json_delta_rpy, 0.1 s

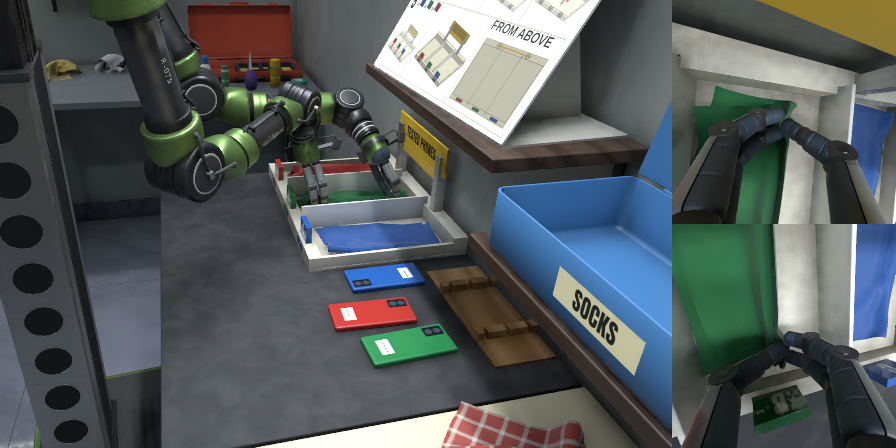R 459 59 42, 17 -31 -94, -9 -95 30, 0, tips 0 -5 141, 12 8 145, -12 7 145. L 649 43 39, 39 -30 -87, -8 -95 30, 0, tips 0 5 142, 12 -8 144, -12 -7 144. Base. Camera 72 -1087 625, 31 82 -47, 94 -34 3

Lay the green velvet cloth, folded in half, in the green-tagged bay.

{"right": {"position": {"x": -0.2, "y": -3.1, "z": -1.2}, "rotation": {"roll": -1.2, "pitch": 0.2, "yaw": 0.2}}, "left": {"position": {"x": -0.4, "y": -2.9, "z": -0.8}, "rotation": {"roll": -1.1, "pitch": 0.3, "yaw": 0.1}}}
